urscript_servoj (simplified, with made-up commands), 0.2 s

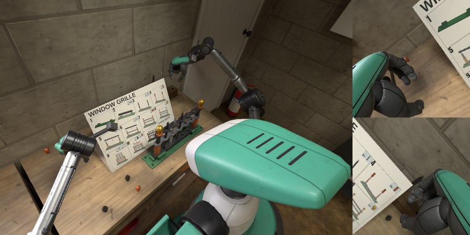R joints 111 59 -62 88 87 -88 12, 587 -289 292, -1 3 -100, 95 31 0, 12, tips 15 27 124, 15 66 126, 6 43 74, -10 40 66, -21 39 60. L joints 136 69 -100 118 82 -77 51, 523 235 214, 1 -1 -100, -100 1 -1, 35, tips 15 -22 124, 24 -72 125, 6 -72 125, -10 -40 66, -22 -39 59. Torso joints 158. Base. Camera 98 321 815, 41 -57 -71, -71 -69 15
right: servoj([1.9322, 1.0242, -1.0758, 1.5391, 1.5147, -1.5337, 0.2073])
right: rq_move(223)
right: set_thumb([0.015, 0.027, 0.124])
right: set_index([0.015, 0.066, 0.126])
right: set_middle([0.006, 0.043, 0.074])
right: set_ring([-0.010, 0.040, 0.066])
right: set_little([-0.021, 0.039, 0.060])
left: servoj([2.3721, 1.1986, -1.7500, 2.0652, 1.4234, -1.3415, 0.8852])
left: rq_move(162)
left: set_thumb([0.015, -0.022, 0.124])
left: set_index([0.024, -0.072, 0.125])
left: set_middle([0.006, -0.072, 0.125])
left: set_ring([-0.010, -0.040, 0.066])
left: set_little([-0.022, -0.039, 0.059])
set_torso([0.158])
set_base([0.000, 0.000, 0.0000])

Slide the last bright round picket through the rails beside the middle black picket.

right: servoj([1.9541, 0.8919, -1.1095, 1.3037, 1.3899, -1.5145, 0.2025])
right: rq_move(224)
right: set_index([0.015, 0.065, 0.126])
right: set_middle([0.006, 0.043, 0.073])
left: servoj([2.3724, 1.1990, -1.7495, 2.0649, 1.4248, -1.3419, 0.8844])
left: set_thumb([0.016, -0.022, 0.124])
left: set_middle([0.005, -0.072, 0.125])
left: set_ring([-0.010, -0.040, 0.065])
left: set_little([-0.021, -0.039, 0.059])
set_base([0.000, 0.000, -0.0001])
